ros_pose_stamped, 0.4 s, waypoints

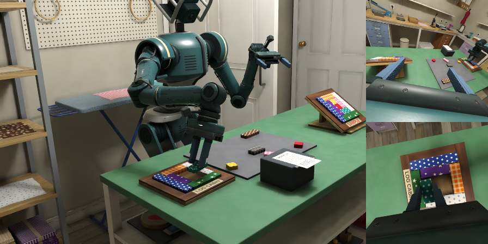R 517 -546 71, -4 -42 -91, -100 10 0, 28. L 429 178 260, 78 -56 -28, -58 -82 5, 110. Base. Camera 1146 -1352 481, -62 74 -27, 78 63 -5
right_pose: {position: {x: 0.5174, y: -0.5463, z: 0.0706}, orientation: {x: 0.657, y: -0.723, z: 0.143, w: 0.161}}
right_gripper: {position: 0.0285}
left_pose: {position: {x: 0.4291, y: 0.1779, z: 0.2600}, orientation: {x: 0.767, y: -0.229, z: 0.566, w: 0.199}}
left_gripper: {position: 0.1100}
base: {forward: 0.0000, left: 0.0000, turn_left: 0.000}

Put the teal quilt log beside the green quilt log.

right_pose: {position: {x: 0.5156, y: -0.5517, z: 0.0611}, orientation: {x: 0.641, y: -0.737, z: 0.140, w: 0.164}}
right_gripper: {position: 0.0005}
left_pose: {position: {x: 0.4291, y: 0.1780, z: 0.2600}, orientation: {x: 0.767, y: -0.229, z: 0.566, w: 0.199}}
base: {forward: 0.0002, left: 0.0002, turn_left: 0.000}
